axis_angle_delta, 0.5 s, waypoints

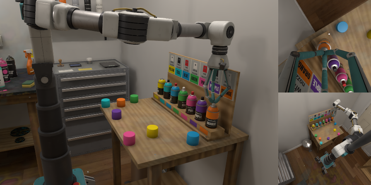R 669 -477 1017, 0 0 -100, -50 87 -1, 2, tips 0 -8 198, 6 3 198, -6 3 198. Base. Camera 29 -1172 1364, 36 87 -33, 92 -38 1

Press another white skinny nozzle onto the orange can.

position: -0.1 0.0 -0.2; rotation: 0.38 0.90 0.22 0.5; gripper: 0.9; thumb: 0.0 1.3 -0.4; index: -1.8 -1.0 -0.8; middle: 1.7 -1.0 -0.8
base: 0.0 0.0 0.0
